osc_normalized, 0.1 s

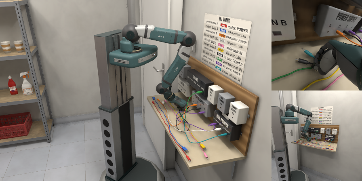R 333 207 876, 0 46 -89, 100 1 0, 0, tips 18 36 106, 20 50 107, 7 44 68. Base. Camera 885 -1097 1664, -54 73 -41, 81 58 -3

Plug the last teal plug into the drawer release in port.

[0.025, -0.014, 0.000, 0.001, 0.001, -0.016, 0.99, 0.000, 0.000, 0.000, 0.000, 0.000, 0.000, 0.000, 0.000, 0.000, 0.000, 0.000, 0.000]
